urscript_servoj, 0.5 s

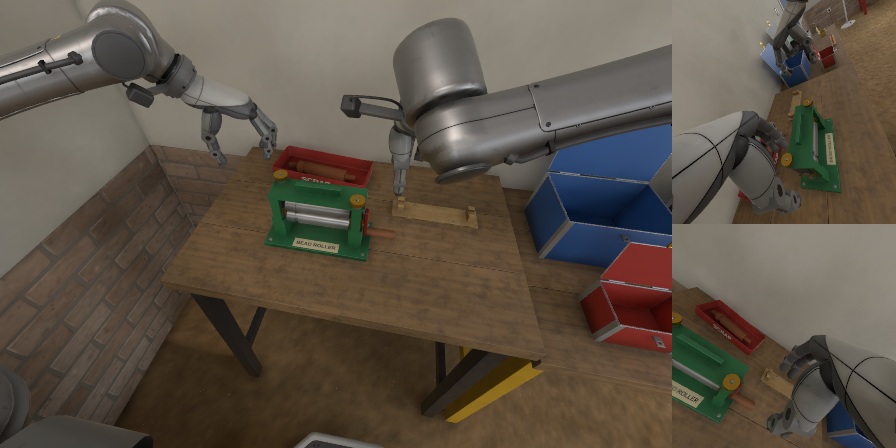R joints 101 48 -86 132 64 -86 112, 560 -26 250, 1 0 -100, 100 -8 1, 65, tips 12 11 134, 26 95 136, 7 90 135, -11 43 71. L joints 58 80 -42 122 102 -63 -6, 574 264 243, 1 0 -100, -49 87 0, 67, tips 12 -11 134, 25 -92 135, 6 -96 135, -12 -92 132. Torso joints 674. Base. Head 9 47. Camera 133 14 572, 66 11 -74, 16 -99 0
servoj([1.7712, 0.8443, -1.5062, 2.2977, 1.1239, -1.5066, 1.9585]) # right
rq_move(95) # right
set_thumb([0.012, 0.011, 0.134]) # right
set_index([0.026, 0.095, 0.136]) # right
set_middle([0.007, 0.090, 0.135]) # right
set_ring([-0.011, 0.043, 0.071]) # right
servoj([1.0152, 1.4006, -0.7258, 2.1226, 1.7730, -1.0926, -0.1115]) # left
rq_move(90) # left
set_thumb([0.012, -0.011, 0.134]) # left
set_index([0.025, -0.092, 0.135]) # left
set_middle([0.006, -0.096, 0.135]) # left
set_ring([-0.012, -0.092, 0.132]) # left
set_torso([0.674])
set_base([0.000, 0.000, 0.0000])
set_head([0.1635, 0.8283])

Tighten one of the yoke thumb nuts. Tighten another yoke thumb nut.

servoj([1.7063, 1.0538, -1.4867, 2.4070, 1.0711, -1.3306, 1.6698]) # right
rq_move(84) # right
set_thumb([0.012, 0.008, 0.134]) # right
set_index([0.026, 0.094, 0.136]) # right
set_middle([0.006, 0.093, 0.135]) # right
servoj([0.8777, 1.7282, -0.6739, 2.2935, 1.9075, -0.9180, -0.1100]) # left
rq_move(85) # left
set_thumb([0.012, -0.008, 0.134]) # left
set_index([0.024, -0.094, 0.136]) # left
set_middle([0.006, -0.094, 0.135]) # left
set_ring([-0.012, -0.094, 0.132]) # left
set_base([0.000, 0.000, 0.0001])
